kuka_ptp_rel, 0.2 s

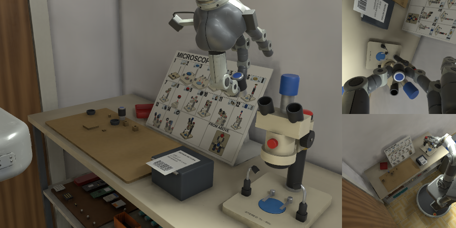R joints 11 5 -31 122 29 44 -93, 510 -262 308, 51 3 -86, 84 19 51, 22, tips 0 -24 175, 30 102 174, 0 21 178, -30 98 176. Torso joints 734. Base. Camera -58 -649 473, 66 67 -34, 71 -70 1

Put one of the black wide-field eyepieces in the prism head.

PTP_REL {A1 3.00, A2 3.05, A3 -0.82, A4 -3.45, A5 2.88, A6 3.37, A7 -6.47}
GRIP(7.7)
